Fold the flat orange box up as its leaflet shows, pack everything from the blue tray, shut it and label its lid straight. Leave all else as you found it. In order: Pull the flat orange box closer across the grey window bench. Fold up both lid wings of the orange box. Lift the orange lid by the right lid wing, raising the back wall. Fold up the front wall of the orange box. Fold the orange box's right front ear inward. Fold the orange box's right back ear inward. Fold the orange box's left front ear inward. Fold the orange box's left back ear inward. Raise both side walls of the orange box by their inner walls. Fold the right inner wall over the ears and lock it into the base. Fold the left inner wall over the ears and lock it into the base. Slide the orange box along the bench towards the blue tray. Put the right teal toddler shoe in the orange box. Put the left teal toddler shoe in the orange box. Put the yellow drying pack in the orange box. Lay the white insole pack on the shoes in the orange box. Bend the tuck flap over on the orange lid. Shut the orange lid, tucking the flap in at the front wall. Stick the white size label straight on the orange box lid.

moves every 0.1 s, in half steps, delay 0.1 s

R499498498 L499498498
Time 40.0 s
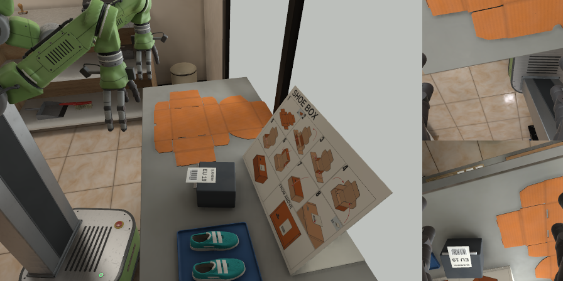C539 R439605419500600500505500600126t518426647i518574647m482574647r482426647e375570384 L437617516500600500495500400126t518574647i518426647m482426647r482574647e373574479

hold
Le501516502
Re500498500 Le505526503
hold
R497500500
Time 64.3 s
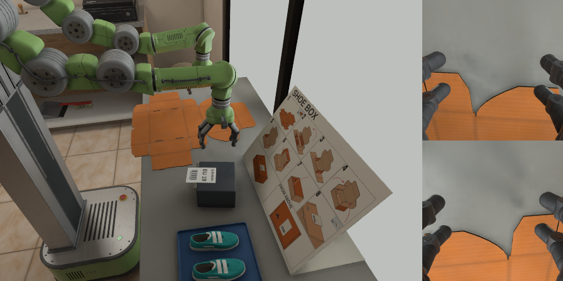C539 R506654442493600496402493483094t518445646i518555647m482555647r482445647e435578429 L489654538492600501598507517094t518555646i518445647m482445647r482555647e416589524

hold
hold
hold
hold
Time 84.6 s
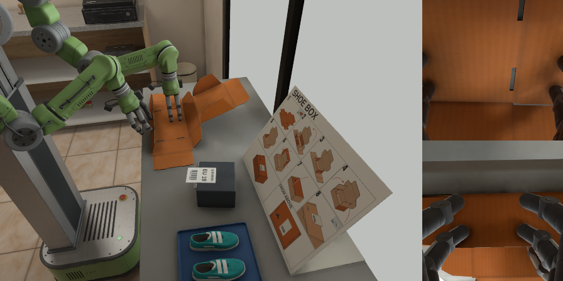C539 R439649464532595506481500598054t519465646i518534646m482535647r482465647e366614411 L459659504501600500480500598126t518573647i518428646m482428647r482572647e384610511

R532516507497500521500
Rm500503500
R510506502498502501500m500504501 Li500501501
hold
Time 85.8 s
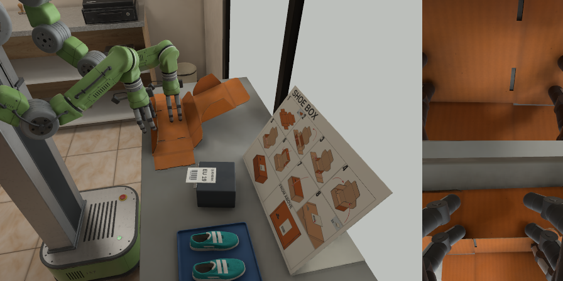C539 R441645461515599503481500598063t519460646i518539647m482545648r482460647e374610418 L460659504501600500480500598126t519573646i518427647m482428646r482571646e384610511

R500482466494502502500t500495500i500505500m500505499r500495500 Li500503501r500498502
R503486463m500502499 Lm500501501
R505488462496500501500t500495500i500505500r500494500
R506486464496500501500m500498500r500496500
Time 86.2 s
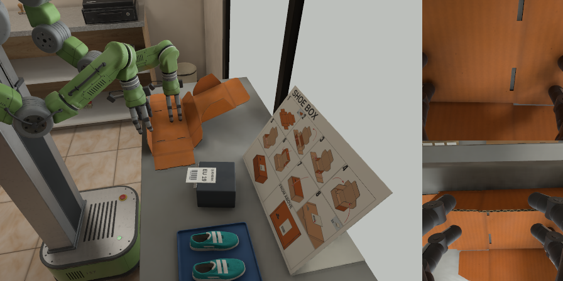C539 R441640454513599501481502598072t519456647i518544647m482550646r482456647e372607416 L460659504501600500480500598126t519573646i518427646m482428646r482572647e384610511

R503486463494500502500t500495500i500506500m500501500r500495500 Lr500498501
R503486463t500497500i500503500m500499500r500497500 Li500503501
R502488462496500501500t500495500i500506500m500503500r500495500 Lt499494502
R498488454494500499500t500498500i500502500m500501500r500498500
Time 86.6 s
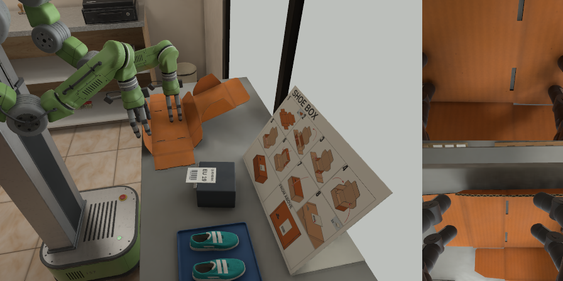C539 R441637445513599498481504598083t519450647i518549647m482550646r482451647e370604415 L460659504501600500480500598126t519573646i518427646m482428647r482572647e384610511

R484494440495500497500t500495500i500505500m500505500r500495500
R467502426495500491500t500497500
R449512417495500488500 Li500504502
R445514421496500485500 Lr500499500
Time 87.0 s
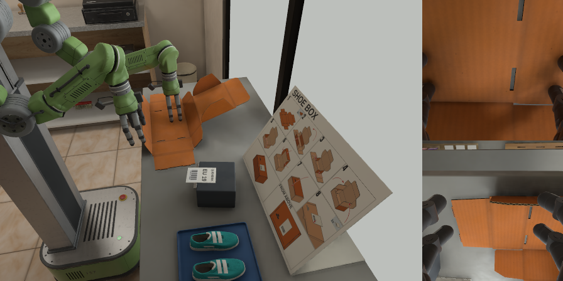C539 R438636432516599495481508598092t519446647i518554647m482554646r482446647e361604413 L460659504501600501480500598126t519573646i518427646m482428647r482572647e384610511

R465510451497500490500
R487506485
Lm500501500
hold
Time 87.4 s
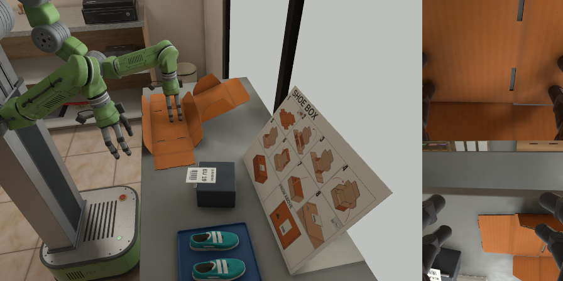C539 R430637421523597494482510598093t519445647i518555647m482555646r482445647e346605411 L459659504501600500480500598126t518572646i518427647m482428647r482572647e384610511

Lt499493502i500505501
hold
R504500502
Li500505502
R504502502
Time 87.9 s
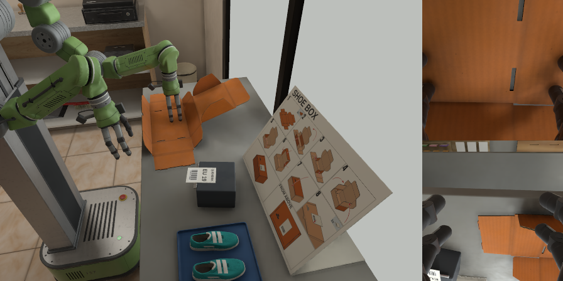C539 R430638421523597494482511598093t519445647i518555647m482555646r482445647e346605411 L459659504501600500480500598126t518573646i518427646m482428646r482572647e384610511

hold
hold
Li500506503
R507514502
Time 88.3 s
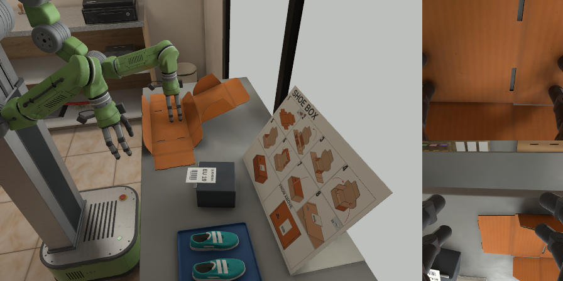C539 R430638421523597494482511598093t519445647i518555647m482555646r482445647e346605411 L459659504501600500480500598126t518573646i518427646m482428646r482572647e384610511

R515540503500498500500 Lt499492503
R523560502
R524566501500498500500
R528560503 Lm500501501
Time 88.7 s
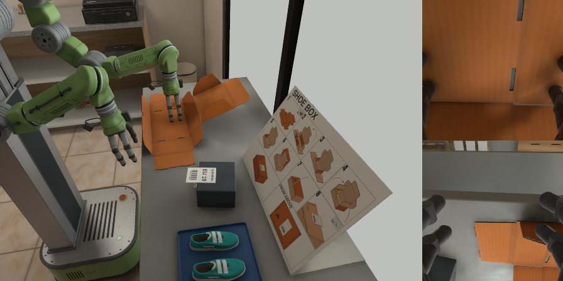C539 R434647422523597494481511598093t519445647i518555647m482555646r482445647e347608411 L459659504501600500480500598126t518572647i518427647m482428646r482572647e384610511

R536546506500498497500 Li500506502r500500501
R548530507502500499500
R556514511503500500500 Li500507502
R562502518504500505500
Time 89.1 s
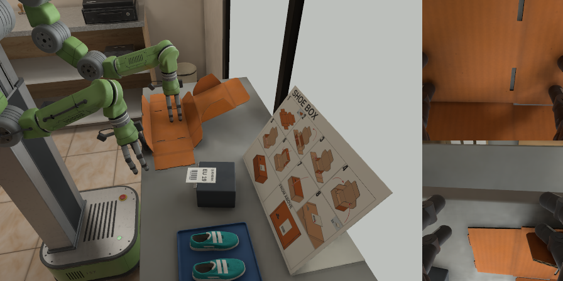C539 R442656422523597495480510597093t519445647i518555647m482555646r482445647e353612413 L459659504501600500480500598126t518573647i518428647m482428647r482572647e384610511

R561498527505500509500 Lr500499500
R559496534507500515500
R556494539510502518500m500500501 Lt499491502
R548494546513502518500 Lm500501500r500499500
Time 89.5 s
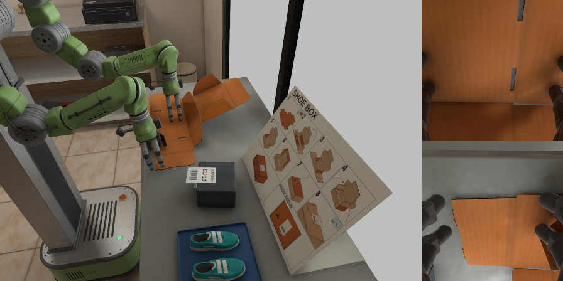C539 R454655428515599499479504598093t519445647i518555647m482555646r482445647e369613416 L459659504501600500480500598126t518573647i518428646m482428647r482572647e384610511

R541494549513500515500
R526494554515500511500 Lr500499500
R509494558516500507500 Lt499491503
R492496559515500503500
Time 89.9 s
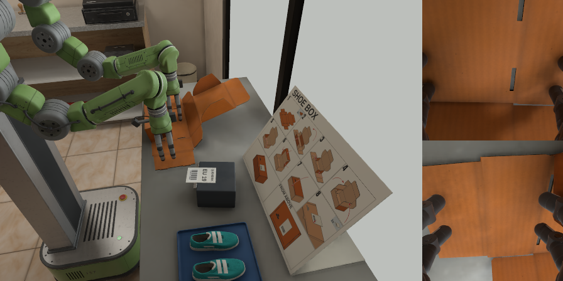C539 R461654439505600509480492598092t519445647i518554647m482555647r482445647e385611419 L460659504501600500480500598126t518573646i518427646m482428647r482572646e384610511

R479500559513500500500m500500499
R478500542508500501500i500502499 Lt499490503i500508502
R491490518
R515478487500500500500
